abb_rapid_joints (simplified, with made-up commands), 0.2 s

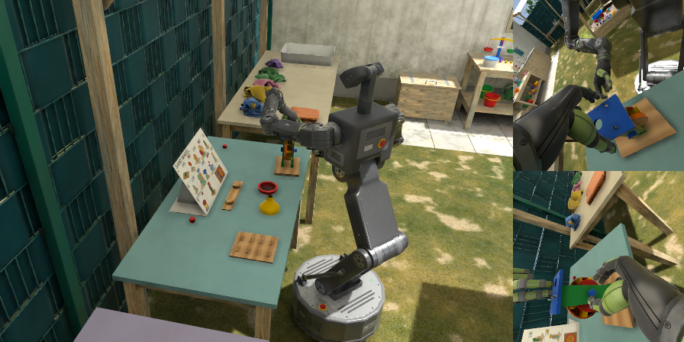R joints 26 43 -79 124 141 61 20, 427 -56 146, 65 76 0, 66 -56 -50, 33, tips 15 23 124, 24 71 126, 7 71 125, -10 40 66, -22 39 59. L joints 79 12 -69 57 -72 96 95, 511 22 235, 2 -1 -100, 65 76 1, 93, tips 15 8 124, 24 -101 125, 7 -101 126, -10 -41 65, -22 -40 58. Torso joints 463. Base. Camera -1195 1392 1282, 71 -48 -52, -55 -84 2
T_ROB_R: MoveAbsJ [26.3,43.4,-79.3,123.6,140.7,61.3,20.0], v10, fine, tool0;
T_ROB_R: g_MoveTo 33.1;
T_ROB_R: Set_thumb [14.8,22.9,124.1];
T_ROB_R: Set_index [23.9,71.1,125.6];
T_ROB_R: Set_middle [6.6,70.9,124.9];
T_ROB_R: Set_ring [-9.9,40.1,65.9];
T_ROB_R: Set_little [-21.6,39.2,59.4];
T_ROB_L: MoveAbsJ [79.5,12.5,-69.0,56.5,-72.2,96.3,94.6], v10, fine, tool0;
T_ROB_L: g_MoveTo 93.5;
T_ROB_L: Set_thumb [15.3,7.6,124.1];
T_ROB_L: Set_index [23.5,-100.7,125.3];
T_ROB_L: Set_middle [6.5,-101.2,125.6];
T_ROB_L: Set_ring [-9.6,-41.0,65.2];
T_ROB_L: Set_little [-21.7,-39.5,58.1];
Set_torso [463.5];
Set_base [0.0,0.0,0.0];

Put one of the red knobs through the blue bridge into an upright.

T_ROB_R: Set_thumb [14.6,23.0,124.1];
T_ROB_R: Set_middle [6.7,71.0,124.9];
T_ROB_R: Set_ring [-10.0,40.1,65.7];
T_ROB_R: Set_little [-21.7,39.2,59.4];
T_ROB_L: MoveAbsJ [81.6,12.4,-68.3,56.7,-71.1,98.0,96.2], v150, fine, tool0;
T_ROB_L: g_MoveTo 93.6;
T_ROB_L: Set_thumb [15.4,7.6,124.1];
T_ROB_L: Set_index [23.6,-100.7,125.3];
T_ROB_L: Set_middle [6.5,-101.0,125.6];
T_ROB_L: Set_ring [-9.6,-39.9,65.7];
T_ROB_L: Set_little [-21.7,-39.6,59.4];
Set_base [0.1,0.0,0.0];
